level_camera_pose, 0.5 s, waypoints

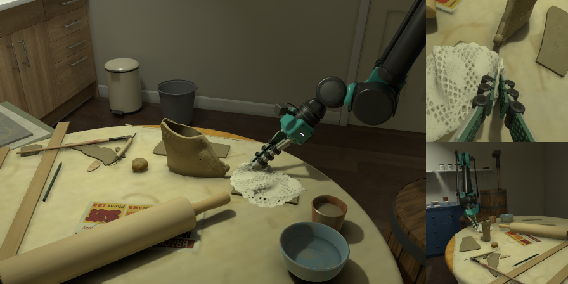R 123 580 921, -68 73 -8, -12 0 99, 7. Camera 1366, 0 49 87, 100 -1 0
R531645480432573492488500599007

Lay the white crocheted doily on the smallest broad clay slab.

R531640480432573492488500599046
